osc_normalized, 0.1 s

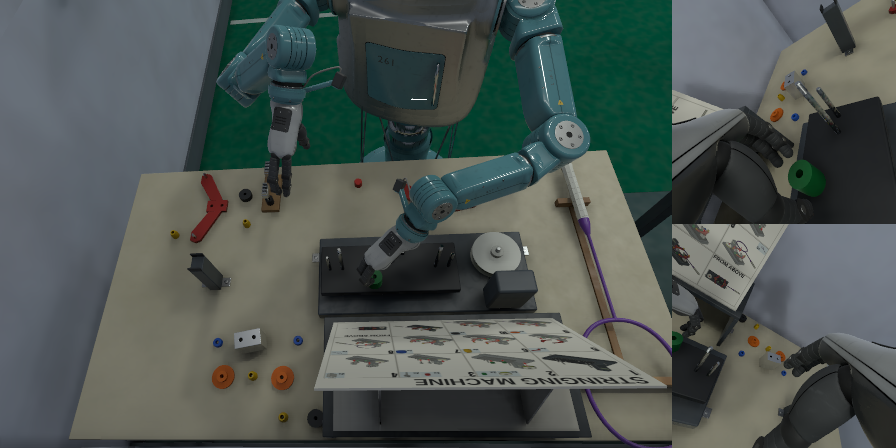R 556 -111 318, 0 0 -100, 100 0 0, 96, tips 15 -12 123, 21 106 124, 4 106 125. L 639 93 133, 2 -3 -100, -85 52 -3, 49, tips 15 -15 124, 24 -79 125, 6 -79 125. Base. Camera 961 187 972, -41 -24 -88, -34 93 -9

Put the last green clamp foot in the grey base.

[0.000, 0.000, 0.000, 0.000, 0.000, 0.000, -1.00, 0.000, 0.000, 0.000, 0.000, 0.000, 0.000, 0.000, 0.000, 0.000, -0.115, 0.084, 0.011, 0.002, 0.010, -0.031, -0.04, 0.000, 0.000, 0.000, 0.000, 0.000, 0.000, 0.000, 0.000, 0.000, 0.000, 0.000, 0.000]
